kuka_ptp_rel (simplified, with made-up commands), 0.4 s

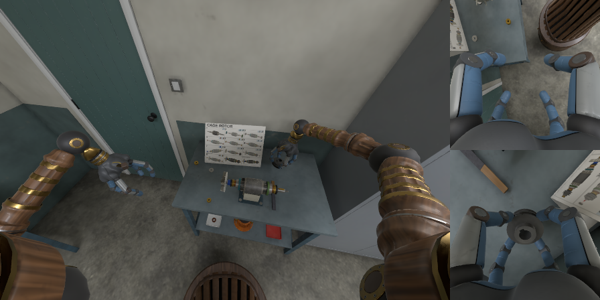R joints 46 79 -109 65 102 -70 26, 766 -372 104, -9 20 -97, 98 -16 -13, 70, tips 0 -45 177, 46 -1 179, -1 45 178, -44 -1 178. L joints 91 60 -82 120 90 -100 53, 494 398 285, 0 -42 -91, -91 -38 18, 111, tips 0 65 179, 66 0 179, 0 -65 179, -66 0 179. Torso joints 471. Base. Head 0 46. Camera 118 0 897, 69 0 -72, 0 -100 0

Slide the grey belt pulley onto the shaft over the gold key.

R: PTP_REL {A1 4.53, A2 -2.01, A3 3.62, A4 -1.41, A5 9.83, A6 -6.63, A7 1.85}
R: GRIP(55.2)
L: GRIP(111.4)
